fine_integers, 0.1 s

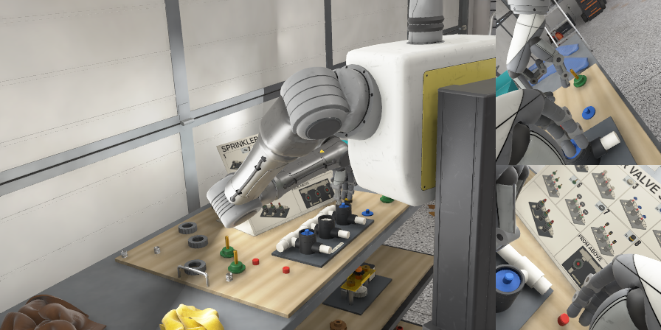R 581 -315 124, 0 0 -100, 85 53 0, 25, tips 15 31 133, 26 72 135, 7 73 135, -11 44 70. L 498 -164 130, 0 0 -100, -47 88 -1, 39, tips 14 -23 134, 26 -78 135, 6 -79 135, -11 -43 71. Base. Camera -700 833 741, 83 -47 -30, -52 -85 -7
58144,-31532,12414,15155,27515,-24,2524,1541,3095,13326,2554,7225,13483,671,7252,13467,-1081,4357,7023,49835,-16414,12972,-7636,30439,-82,3880,1414,-2343,13373,2573,-7826,13509,646,-7860,13484,-1071,-4350,7116,0,0,0

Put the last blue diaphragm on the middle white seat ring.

57265,-32083,8697,13203,28516,-17,2547,1541,3195,13326,2554,7025,13483,671,7152,13467,-981,4357,7023,52503,-11316,12479,-8036,30343,-64,3896,1393,-2324,13372,2571,-7834,13506,643,-7868,13480,-1071,-4380,7067,3,9,-5
